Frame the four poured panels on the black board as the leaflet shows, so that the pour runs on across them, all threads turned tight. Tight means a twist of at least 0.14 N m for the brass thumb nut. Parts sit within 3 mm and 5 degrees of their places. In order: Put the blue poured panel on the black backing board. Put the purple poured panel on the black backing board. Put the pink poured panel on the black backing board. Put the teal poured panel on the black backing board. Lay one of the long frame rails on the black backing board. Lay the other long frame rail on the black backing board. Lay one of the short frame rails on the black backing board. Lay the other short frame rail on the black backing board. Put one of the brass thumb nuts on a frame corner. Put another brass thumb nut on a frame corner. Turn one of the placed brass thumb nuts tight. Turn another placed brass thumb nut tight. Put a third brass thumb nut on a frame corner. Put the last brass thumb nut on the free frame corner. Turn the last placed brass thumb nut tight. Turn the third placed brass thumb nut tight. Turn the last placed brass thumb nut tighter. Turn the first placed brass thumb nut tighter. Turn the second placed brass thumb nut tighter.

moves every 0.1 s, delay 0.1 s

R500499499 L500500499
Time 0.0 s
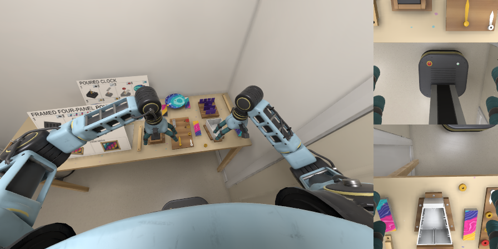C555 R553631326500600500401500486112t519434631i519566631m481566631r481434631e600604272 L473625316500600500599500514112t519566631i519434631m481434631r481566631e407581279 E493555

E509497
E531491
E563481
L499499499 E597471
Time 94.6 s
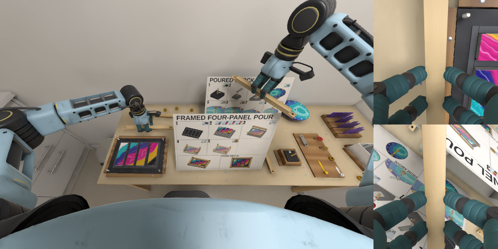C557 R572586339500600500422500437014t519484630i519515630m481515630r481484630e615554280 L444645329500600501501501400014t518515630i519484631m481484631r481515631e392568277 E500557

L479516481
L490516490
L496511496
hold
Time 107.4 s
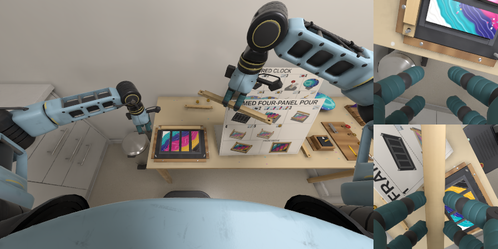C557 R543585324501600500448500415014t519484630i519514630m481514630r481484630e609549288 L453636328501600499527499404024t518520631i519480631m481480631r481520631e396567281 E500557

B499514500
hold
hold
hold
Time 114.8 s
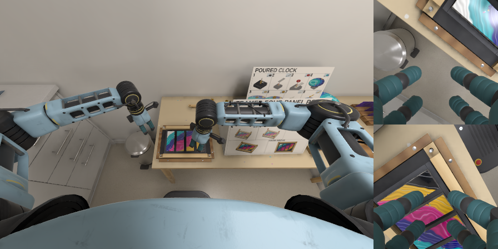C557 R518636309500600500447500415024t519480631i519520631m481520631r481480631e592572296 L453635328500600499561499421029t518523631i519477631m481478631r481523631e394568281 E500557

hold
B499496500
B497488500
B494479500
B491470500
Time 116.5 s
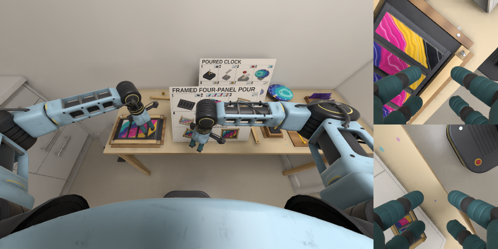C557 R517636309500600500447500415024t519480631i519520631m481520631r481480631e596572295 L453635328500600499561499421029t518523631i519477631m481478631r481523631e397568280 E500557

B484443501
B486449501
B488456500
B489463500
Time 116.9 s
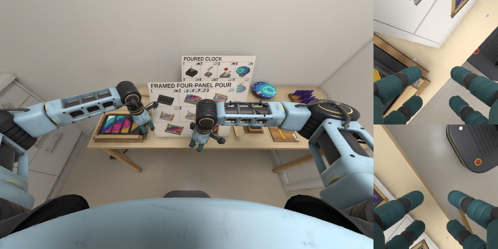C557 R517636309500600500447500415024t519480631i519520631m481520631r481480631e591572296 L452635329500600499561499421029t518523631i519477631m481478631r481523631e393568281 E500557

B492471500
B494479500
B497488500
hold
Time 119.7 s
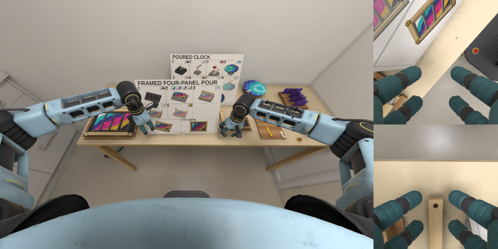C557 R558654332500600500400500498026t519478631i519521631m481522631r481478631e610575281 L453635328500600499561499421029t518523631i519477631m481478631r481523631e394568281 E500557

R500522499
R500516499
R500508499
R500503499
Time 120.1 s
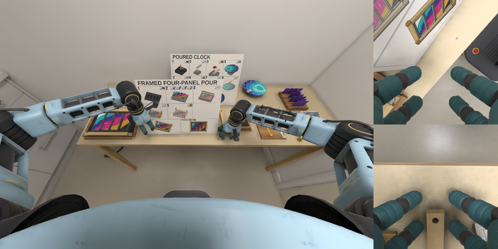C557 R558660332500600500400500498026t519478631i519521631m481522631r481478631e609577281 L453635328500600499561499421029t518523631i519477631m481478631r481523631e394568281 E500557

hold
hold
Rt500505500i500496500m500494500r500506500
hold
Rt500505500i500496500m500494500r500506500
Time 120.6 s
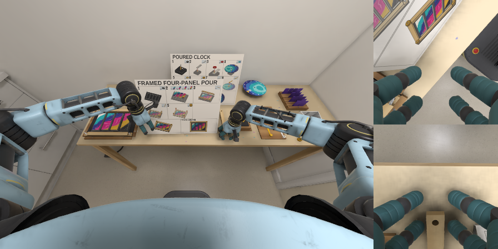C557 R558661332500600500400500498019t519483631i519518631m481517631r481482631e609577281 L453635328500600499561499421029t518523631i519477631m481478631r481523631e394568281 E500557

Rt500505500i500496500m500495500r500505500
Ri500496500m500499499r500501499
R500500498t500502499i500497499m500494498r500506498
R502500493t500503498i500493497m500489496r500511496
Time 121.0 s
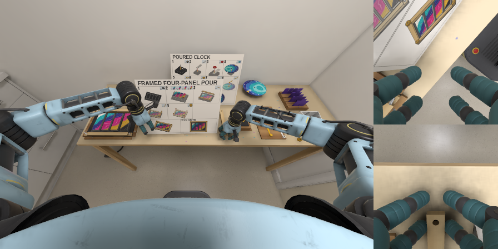C557 R558661332500600500400500498011t519487631i519515631m481517631r481483631e609577281 L453635328500600499561499421029t518523631i519477631m481478631r481523631e394568281 E500557

R504500486t500506497i500490495m500485494r500515494
R505499481t500505498
R505499478i500495498
R504500475
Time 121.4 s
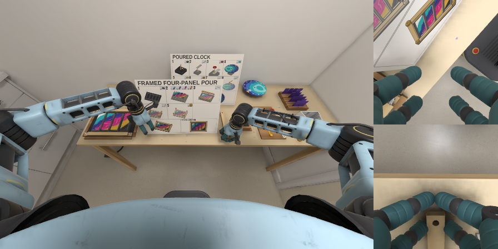C557 R560661326500600501400500498000t519492628i519506627m481516631r481484631e612576278 L453635328500600499561499421029t518523631i519477631m481478631r481523631e394568281 E500557

R503500472i500499500
R501500469
R500499468
R500499472
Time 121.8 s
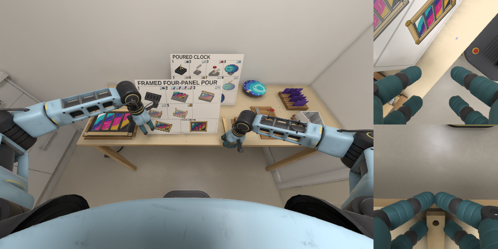C557 R561661316500600501400500498000t519492628i519506627m481516631r481484631e616575273 L453635328500600499561499421029t518523631i519477631m481478631r481523631e394568281 E500557

R500499478
R500500487
R500500493
hold
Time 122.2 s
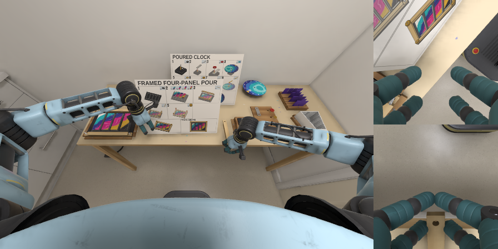C557 R561661311500600501400500498000t519492628i519506627m481516631r481484631e618575270 L453635328500600499561499421029t518523631i519477631m481478631r481523631e394568281 E500557

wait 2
Rt500499500i500501500m500488495r500512495
Rt500494501i500507502m500496498r500504498
Rt500488503i500514504m500504500r500496500
R500498499t500487503i500515504m500507500r500493500
R500492500m500507500r500493500
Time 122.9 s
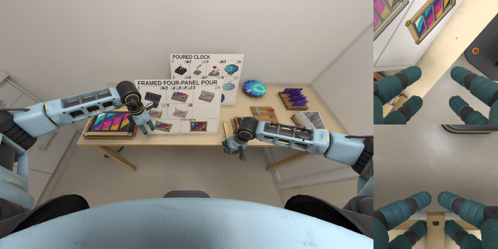C557 R561661311500600500400500498015t519483630i519515630m481518631r481482631e618575270 L453635328500600499561499421029t518523631i519477631m481478631r481523631e394568281 E500557

R500486503t500496500
R499486517m500502500r500498500
R499490533
R499495545
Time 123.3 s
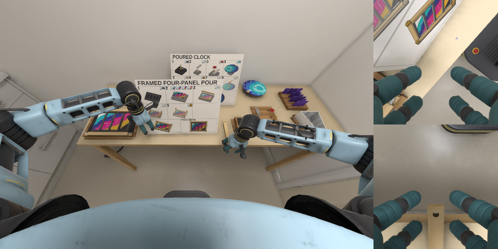C557 R561657314500600501400500498029t519477631i519522631m481523631r481477631e617574273 L453635329500600499561499421029t518523631i519477631m481478631r481523631e394568281 E500557

R499499549e480502526
R499502545
R499506537
R499510522
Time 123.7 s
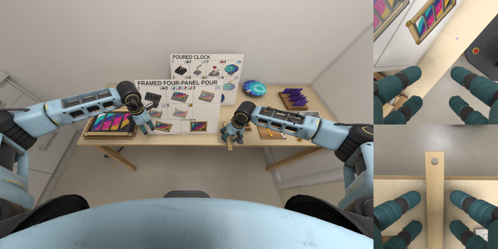C557 R560657330500600500400500498029t519477631i519522631m481523631r481477631e610575280 L453636328500600499561499421029t518523631i519477631m481478631r481523631e394568280 E500557

R500512510
hold
R500504499
R500501499
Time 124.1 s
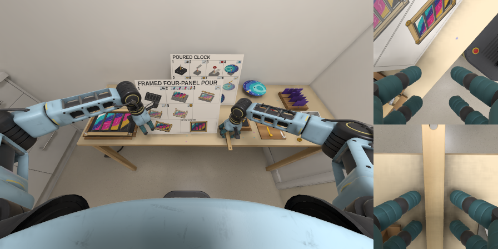C557 R560661335500600500400500498029t519477631i519522631m481523631r481477631e608577282 L453635328500600499561499421029t518523631i519477631m481478631r481523631e394568280 E500557

hold
hold
Rt500506500i500494500m500494500r500506500 L494495499500508500500
Rt500512500i500488500m500488500r500512500 L487490499500517500500
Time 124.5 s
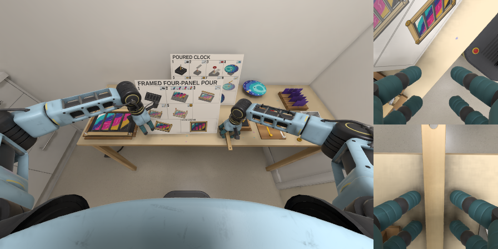C557 R560661335500600500400500498029t519477631i519522631m481523631r481477631e608577282 L453635328500600499561499421029t518523631i519477631m481478631r481523631e394568280 E500557

Rt500511500m500488500r500512500 L478483499500529500500
Rt500503499i500493498m500494498r500506498 L471478499500538500500
Rt500508496i500484493m500487494r500513494 L469477500500540500500
R500498499t500514493i500476488m500478489r500522489 L472480500500536500500
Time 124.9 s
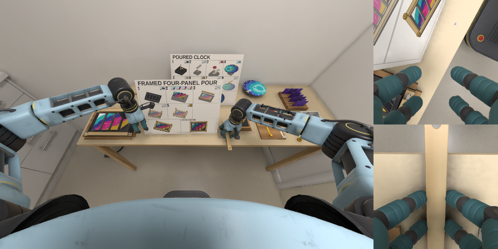C557 R560661335500600500400500498015t518484631i519516632m481516631r481484631e608577282 L443629328500600500523499403029t518523631i519477631m481478631r481523631e389564275 E500557

R500490499t500515493i500477488m500478489r500522489 L480485500500528500500
R500478499 L486489499500519500500
R500463499 L493494499500510500500
R500449499
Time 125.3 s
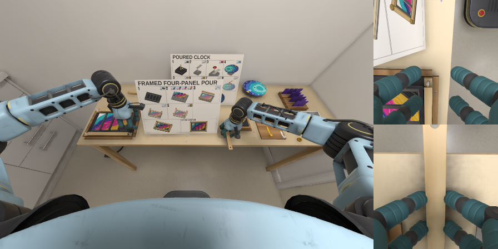C557 R560655334500600501400500498014t519485630i519515631m481515631r481485631e610575281 L438624328501600500496500400029t518523631i519477631m481478631r481523631e386562272 E500557

R498438499500499500500
R498431498 L500499499
R497428498499499500500e507473501
R497426498499499500500
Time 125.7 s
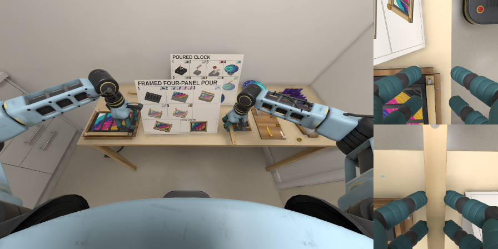C557 R559635334500600501400500497014t519485630i519515631m481515631r481485631e613567280 L437624328501600499496499400029t518523631i519477631m481478631r481523631e386562272 E500557

R497426498499499500500
R496427498499499500500
R496429498499499500500
R497432498
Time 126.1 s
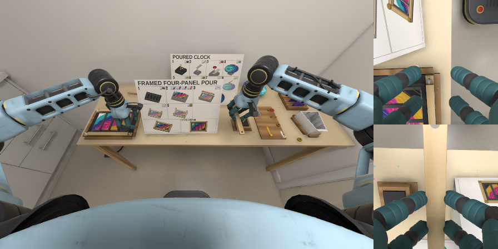C557 R558607334500600501400500496014t519485630i519515631m481515631r481485631e614558281 L437624328501600499496499400029t518523631i519477631m481478631r481523631e386561272 E500557

R497441498499499500500
R498451498
R498464498499499500500e494485506
R499475499
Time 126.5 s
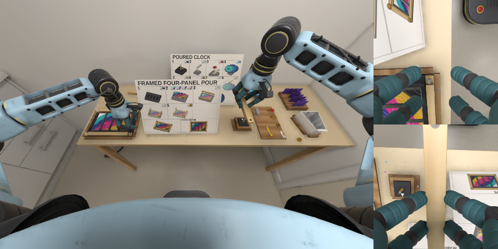C557 R558590334500600501400500495014t519485630i519515631m481515631r481485630e612553283 L437624328501600499496500400029t518523631i519477631m481478631r481523631e386561272 E500557

R500487499
R500494499
hold
hold
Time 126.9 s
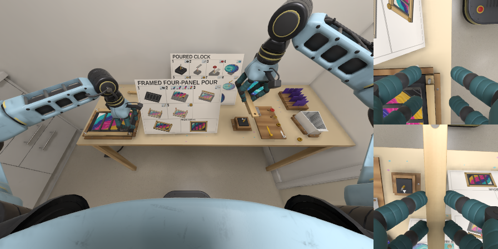C557 R557585334500600500400500495014t519485630i519515631m481515631r481485630e612550284 L437624328501600500496500400029t518523631i519477631m481478631r481523631e386561272 E500557

hold
B502501500
B508505500
B516512500
B525518499
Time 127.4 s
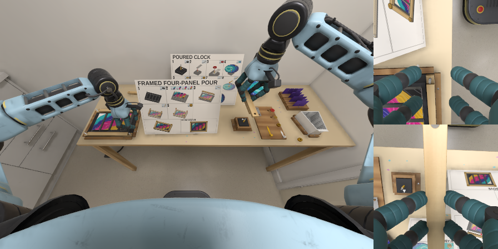C557 R557585334500600500400500495014t519485630i519515631m481515631r481485630e610551287 L437623329500600500496500400029t518523631i519477631m481478631r481523631e384561274 E500557

B534523499
B541528500
B546532500
B550535499
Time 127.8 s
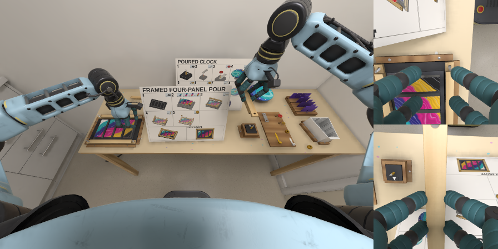C557 R557585334500600500400500495014t519485630i519515631m481515631r481485630e610551287 L437624329500600499496499400029t518523631i519477631m481478631r481523631e384561275 E500557

B553537499
B554538499
B554538499
B553537499
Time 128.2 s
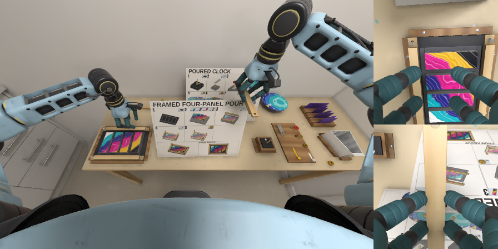C557 R557585334500600500400500495014t519485630i519515631m481515631r481485630e610550287 L437624329501600500496500400029t518523631i519477631m481478631r481523631e384561275 E500557

B550534499
B546531499
B540528500
B533523500
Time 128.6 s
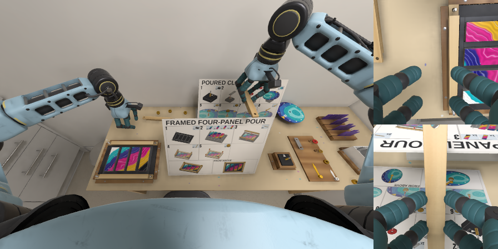C558 R557585333500600500400500495014t519485630i519515631m481515631r481485630e612550283 L438624328501600499496499400029t518523631i519477631m481478631r481523631e386561271 E500557

B525517500
B516511500
Rt500513495i500477488 B507506500
hold
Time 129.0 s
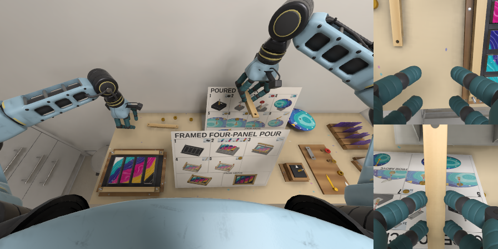C558 R558585333500600500400500495014t519485630i519515631m481515631r481485630e613550282 L438624328501600499496499400029t518523631i519477631m481478631r481523631e387561270 E500557

hold
hold
hold
hold
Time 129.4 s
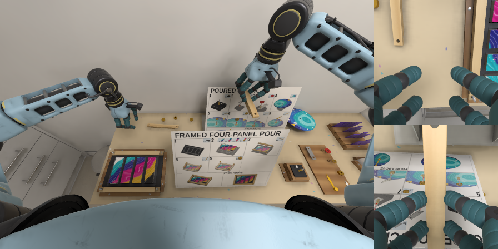C557 R557585334500600500400500495014t519485630i519515631m481515631r481485631e612550284 L437623329501600500496500400029t518523631i519477631m481478631r481523631e386561272 E500557

hold
hold
hold
hold
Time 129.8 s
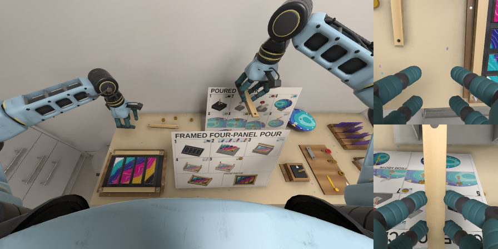C557 R557585334500600500400500495014t519485630i519515631m481515631r481485631e612550284 L437624328501600499496500400029t518523631i519477631m481478631r481523631e386561272 E500557

hold
L508506504
L517513510
L531525518500501500500
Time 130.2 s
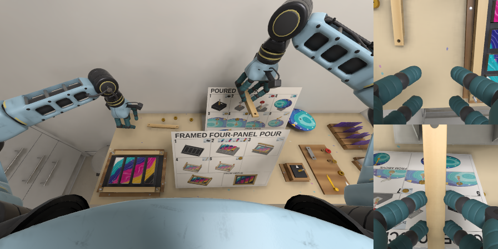C557 R557585334500600500400500495014t519485630i519515631m481515631r481485631e612550284 L439625329501600499496499400029t518523631i519477631m481478631r481523631e388562274 E500557

L542533525
L550539529
L551540531501501500500
L546536527
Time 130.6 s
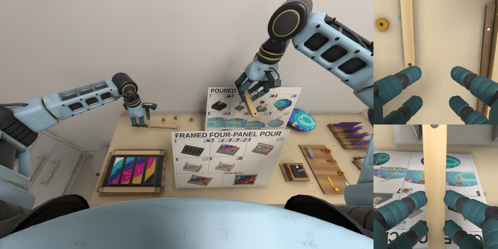C557 R557585334500600500400500495014t519485630i519515631m481515631r481485631e612550284 L453636338500600498495498400029t518523631i519477631m481478631r481523631e401569287 E500557

L539530522
L528521515
L519514510
L510507505
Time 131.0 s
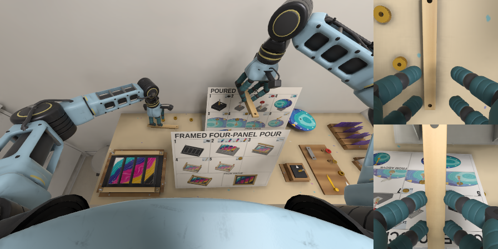C557 R557585334500600500400500495014t519485630i519515631m481515631r481485631e612550284 L465646346500600498494498400029t518523631i519477631m481478631r481523631e413574294 E500557

hold
L501501500501501500500
hold
hold
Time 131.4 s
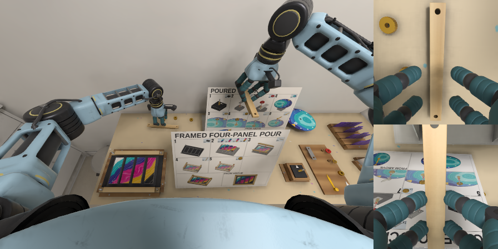C557 R557585334500600500400500495014t519485630i519515631m481515631r481485631e612550284 L467648347500600499494499400029t518523631i519477631m481478631r481523631e415574294 E500557

L498509498
L497519497
L496527497
L497528498
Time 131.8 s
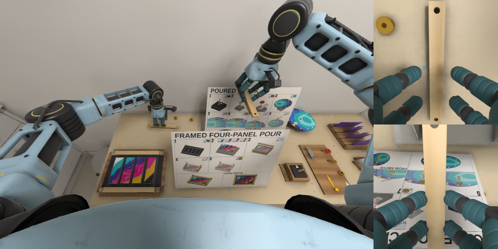C557 R557585334500600500400500495014t519485630i519515631m481515631r481485631e612550284 L467652347500600499494499400029t518523631i519477631m481478631r481523631e416576294 E500557

L498523498
L500516499
L500509499
hold
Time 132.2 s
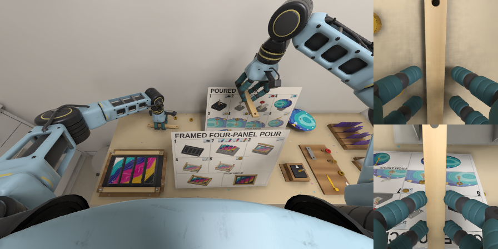C557 R557585334500600500400500495014t519485630i519515631m481515631r481485631e612550284 L466660347500600499494499400029t518523631i519477631m481478631r481523631e418579293 E500557

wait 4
L499499499
hold
hold
R490499499500506500500 L499499499t500489500i500511500m500511500r500488500
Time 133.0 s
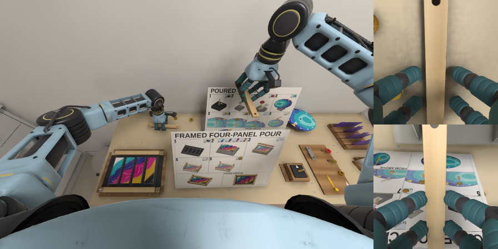C557 R557585334500600500400500495014t519485630i519515631m481515631r481485631e612550284 L466660347500600500494500400029t518523631i519477631m481478631r481523631e417579293 E500557

R479499499500512500500
R468499499500518500500 Lt500494500i500505500m500505500r500494500
R463499498500521500500 Lt500497498i500507497m500506497r500493497
R468499498500519500500 Lt500491495i500516493m500516493r500484492
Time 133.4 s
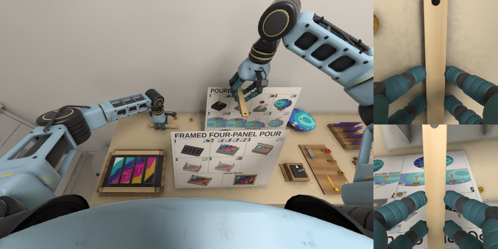C557 R547585334500600500401500516014t519485630i519515631m481515631r481485631e607550289 L466660347500600500494500400016t518516631i519484631m481484631r481516631e417579293 E500557

R476499498500514500500 L499498499t500485493i500524488m500523488r500477488
R487500499 L500489499t500486494i500522489m500522489r500478489
L499477498500498500500r500479490
R499500498501501501500 L494464495500490500500
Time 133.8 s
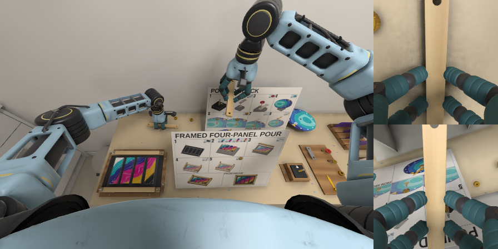C557 R542585333500600500403500525014t519485630i519515631m481515631r481485631e603550291 L466657347500600500494500400014t518515630i519485630m481485630r481515631e416578293 E500557

R500499498 L487456490500479500500
L478455486500465500500
R499499499500500500500 L472461482499457500500
L472468482499456500500
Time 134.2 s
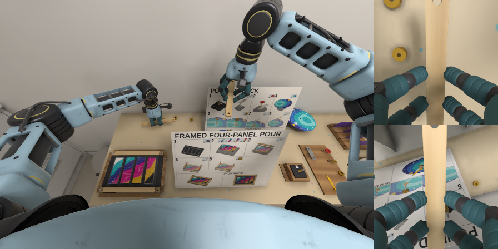C557 R542585333500600500403500526014t519485630i519515631m481515631r481485631e603550291 L458641342500600500535500406014t518515630i519485630m481485630r481515631e406572290 E500557

L475475484499462500500
L482482488499471500500
L488488492499480500500
L494493495499489500500
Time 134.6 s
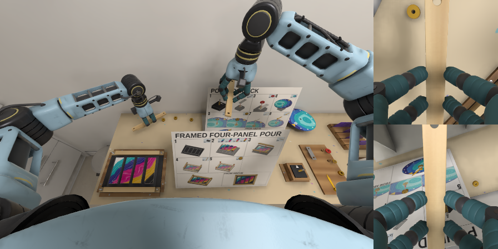C557 R542585334500600500403500526014t519485630i519515631m481515631r481485631e603550292 L453636339501600500562500422014t518515630i519485630m481485630r481515631e399570285 E500557

hold
hold
hold
hold
B494504500
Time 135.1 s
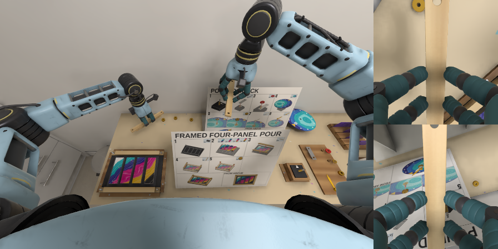C557 R542585333500600500403500526014t519485630i519515631m481515631r481485631e603550291 L452635338501600499565499424014t518515630i519485630m481485630r481515631e398569284 E500557

B484512500
R499498496 B472520500
B462526500
B455532500
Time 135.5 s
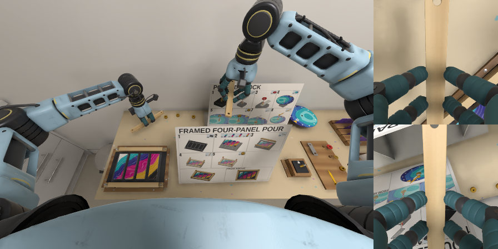C558 R542585332500600500403500526014t519485630i519515631m481515631r481485631e605550293 L452635337500600499565499424014t518515630i519485630m481485630r481515631e399569285 E500557

B451535500
B449536500
B450535500
B455532500
